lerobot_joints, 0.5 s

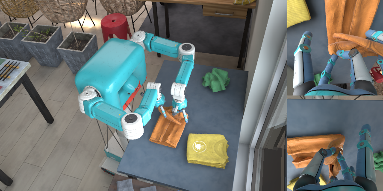R joints 95 35 -82 121 92 -64 54, 303 2 129, -4 25 -97, 63 76 17, 0, tips 0 -5 124, 82 0 119, 0 8 124, -75 0 122. L joints 90 21 -73 85 -91 97 -49, 430 17 128, -2 13 -99, -64 -76 -8, 0, tips 0 14 121, 75 0 122, 0 1 122, -76 0 122. Torso joints 412. Base. Camera 838 -873 1369, -40 54 -74, 87 48 -12
{"right_j1.pos": 95.2, "right_j2.pos": 35.3, "right_j3.pos": -82.3, "right_j4.pos": 121.1, "right_j5.pos": 91.6, "right_j6.pos": -64.4, "right_j7.pos": 53.7, "right_grip.pos": 0, "right_thumb_x.pos": 0.0, "right_thumb_y.pos": -5.2, "right_thumb_z.pos": 123.9, "right_index_x.pos": 82.3, "right_index_y.pos": 0.0, "right_index_z.pos": 119.3, "right_middle_x.pos": 0.0, "right_middle_y.pos": 8.0, "right_middle_z.pos": 124.2, "right_ring_x.pos": -75.2, "right_ring_y.pos": 0.0, "right_ring_z.pos": 121.8, "left_j1.pos": 89.8, "left_j2.pos": 21.4, "left_j3.pos": -72.9, "left_j4.pos": 85.2, "left_j5.pos": -90.8, "left_j6.pos": 97.3, "left_j7.pos": -48.7, "left_grip.pos": 0, "left_thumb_x.pos": 0.0, "left_thumb_y.pos": 14.1, "left_thumb_z.pos": 121.1, "left_index_x.pos": 75.2, "left_index_y.pos": 0.0, "left_index_z.pos": 122.2, "left_middle_x.pos": 0.0, "left_middle_y.pos": 1.5, "left_middle_z.pos": 122.0, "left_ring_x.pos": -75.9, "left_ring_y.pos": 0.0, "left_ring_z.pos": 121.8, "t1.pos": 411.6, "forward.pos": 0.0, "left.pos": 0.0, "turn_left.pos": 0.0}

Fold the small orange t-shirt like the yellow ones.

{"right_j1.pos": 90.8, "right_j2.pos": 44.2, "right_j3.pos": -83.7, "right_j4.pos": 126.9, "right_j5.pos": 89.1, "right_j6.pos": -62.8, "right_j7.pos": 49.8, "right_grip.pos": 0, "right_thumb_x.pos": 0.0, "right_thumb_y.pos": 26.2, "right_thumb_z.pos": 95.4, "right_index_x.pos": 84.8, "right_index_y.pos": 0.0, "right_index_z.pos": 117.2, "right_middle_x.pos": 0.0, "right_middle_y.pos": -34.5, "right_middle_z.pos": 78.5, "right_ring_x.pos": -75.4, "right_ring_y.pos": 0.0, "right_ring_z.pos": 121.7, "left_j1.pos": 90.5, "left_j2.pos": 14.1, "left_j3.pos": -73.6, "left_j4.pos": 77.0, "left_j5.pos": -92.6, "left_j6.pos": 94.2, "left_j7.pos": -49.7, "left_grip.pos": 0, "left_thumb_x.pos": 0.0, "left_thumb_y.pos": -12.9, "left_thumb_z.pos": 101.2, "left_index_x.pos": 75.0, "left_index_y.pos": 0.0, "left_index_z.pos": 122.3, "left_middle_x.pos": 0.0, "left_middle_y.pos": 37.8, "left_middle_z.pos": 79.7, "left_ring_x.pos": -75.5, "left_ring_y.pos": 0.0, "left_ring_z.pos": 121.9, "t1.pos": 411.7, "forward.pos": -0.1, "left.pos": 0.0, "turn_left.pos": 0.0}
